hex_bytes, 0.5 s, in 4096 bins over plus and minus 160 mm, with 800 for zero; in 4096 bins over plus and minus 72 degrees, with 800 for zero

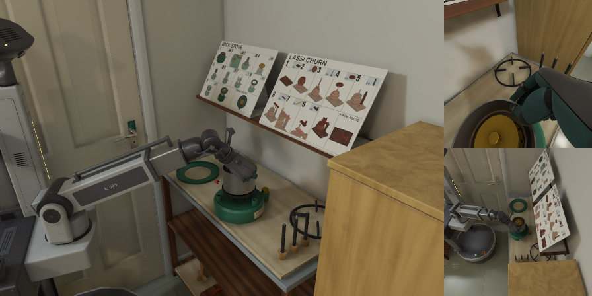R 89 635 1089, 22 78 59, 80 21 -57, 0, tips 16 41 121, 24 54 120, 7 54 122, -8 28 64, -18 31 56. Base. Camera 845, -1 43 90, 100 3 0

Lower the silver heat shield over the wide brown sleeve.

7CD7F883C822807818FFF800800800800800800800800800800800800800800800800800800
